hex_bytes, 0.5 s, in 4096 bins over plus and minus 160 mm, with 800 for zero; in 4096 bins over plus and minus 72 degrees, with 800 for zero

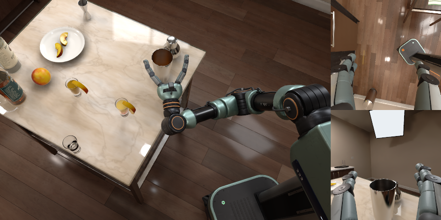R 17 851 599, -10 -23 97, 99 -4 10, 126, tips 0 -75 146, 12 74 147, -12 74 147. L 347 706 -260, -25 97 1, 39 9 92, 126, tips 0 75 145, 12 -74 147, -12 -74 147. Camera 1039, 1 90 43, 100 -1 0

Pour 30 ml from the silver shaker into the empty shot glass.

57279B83F8557198282748008AF80480075B80280075B802800800800800800800000800800800800800800800800800
